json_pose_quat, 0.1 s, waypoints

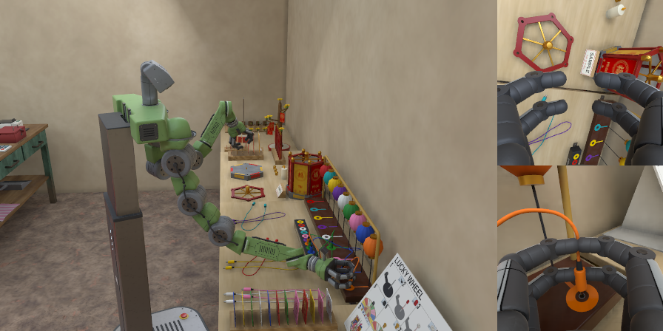R 585 -645 75, 48 -88 2, -88 -48 -6, 0, tips 18 -7 130, 18 4 130, -18 10 128, -18 -11 128. L 597 356 298, 49 16 -86, 87 -11 48, 28, tips 18 22 131, 18 -22 131, -18 -22 131, -18 22 131. Base. Camera -333 -1738 1019, 39 85 -34, 91 -42 0
{"right": {"position": [0.585, -0.645, 0.075], "rotation": [0.346, 0.593, -0.375, 0.623], "gripper": 0.000, "thumb": [0.018, -0.007, 0.130], "index": [0.018, 0.004, 0.130], "middle": [-0.018, 0.010, 0.128], "ring": [-0.018, -0.011, 0.128]}, "left": {"position": [0.597, 0.356, 0.298], "rotation": [0.114, 0.705, 0.657, 0.242], "gripper": 0.028, "thumb": [0.018, 0.022, 0.131], "index": [0.018, -0.022, 0.131], "middle": [-0.018, -0.022, 0.131], "ring": [-0.018, 0.022, 0.131]}, "base": [0.000, 0.000, 0.000]}

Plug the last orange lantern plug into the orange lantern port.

{"right": {"position": [0.584, -0.643, 0.069], "rotation": [0.343, 0.590, -0.377, 0.626], "thumb": [0.018, 0.014, 0.111], "index": [0.018, -0.028, 0.097], "middle": [-0.018, -0.021, 0.103], "ring": [-0.018, 0.021, 0.102]}, "base": [0.000, -0.001, 0.000]}
